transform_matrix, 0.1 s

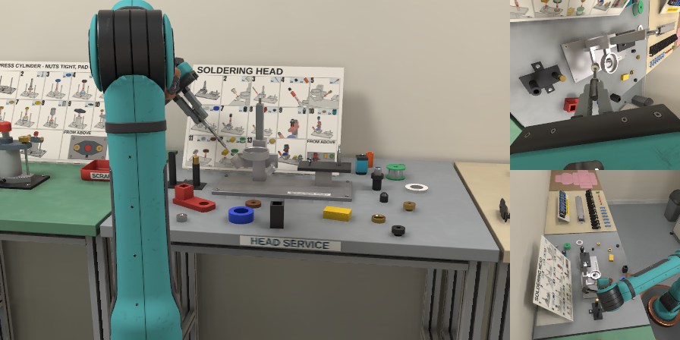R 587 271 179, 24 -60 -76, 29 -71 64, 11. Camera -568 -568 468, 82 49 -28, 51 -86 0
matrix: 0.926 0.290 0.242 0.587 0.378 -0.708 -0.597 0.271 -0.002 0.644 -0.765 0.179; gripper: 0.011

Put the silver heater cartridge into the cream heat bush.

matrix: 0.927 0.288 0.239 0.588 0.374 -0.709 -0.598 0.270 -0.003 0.644 -0.765 0.178; gripper: 0.000
